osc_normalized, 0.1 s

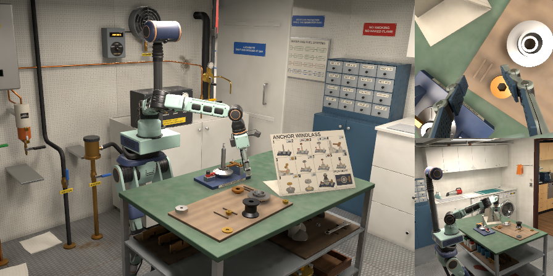R 660 132 978, 15 19 -97, 79 -61 0, 65. Base. Camera 1873 -1194 1640, -72 64 -28, 66 75 3

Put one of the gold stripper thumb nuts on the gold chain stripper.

[0.095, -0.099, -0.014, 0.004, -0.006, -0.112, 0.10, 0.000, 0.000, 0.000]
